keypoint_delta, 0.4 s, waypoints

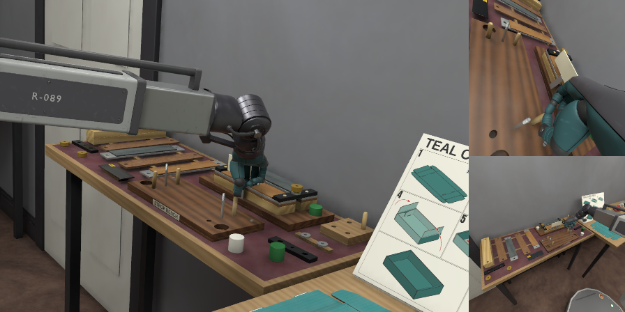R 47 465 1281, -2 100 -3, 11 3 99, 0, tips 17 42 104, 20 54 103, 7 36 87, -9 31 78, -18 32 70. Base. Camera 527, 2 28 96, 100 -9 0

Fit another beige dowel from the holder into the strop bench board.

R500509500500501496501501505t502507494i502490493m500499496r500499496l502499496 B500500500
